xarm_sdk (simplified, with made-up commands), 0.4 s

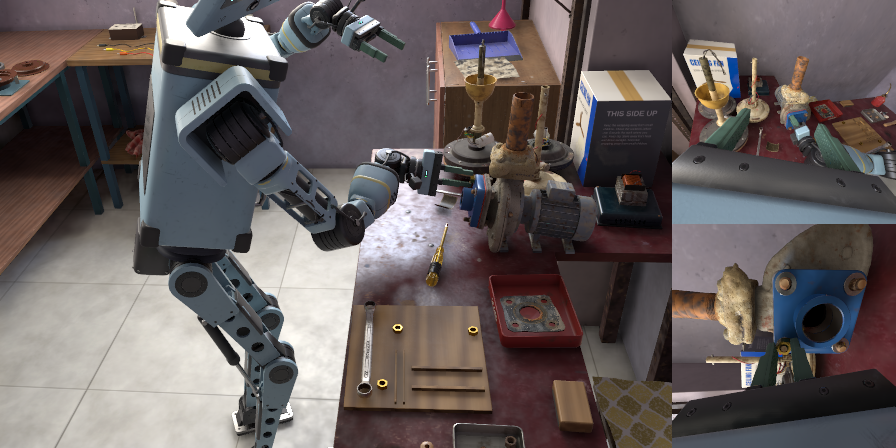R 611 -74 903, 91 -39 -15, -26 -26 -93, 19. L 491 167 1180, 64 -67 -39, -72 -69 0, 90. Base. Camera -49 -1456 1773, 18 82 -55, 97 -25 -6
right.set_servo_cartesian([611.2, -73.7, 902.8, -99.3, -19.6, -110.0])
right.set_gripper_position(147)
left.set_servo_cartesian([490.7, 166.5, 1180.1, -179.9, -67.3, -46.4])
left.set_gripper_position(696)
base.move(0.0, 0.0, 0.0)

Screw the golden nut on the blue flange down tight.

right.set_servo_cartesian([611.2, -73.6, 901.8, -99.5, -19.2, -109.9])
right.set_gripper_position(263)
left.set_servo_cartesian([490.9, 166.6, 1180.2, -180.2, -67.3, -46.1])
base.move(-0.1, 0.0, 0.0)
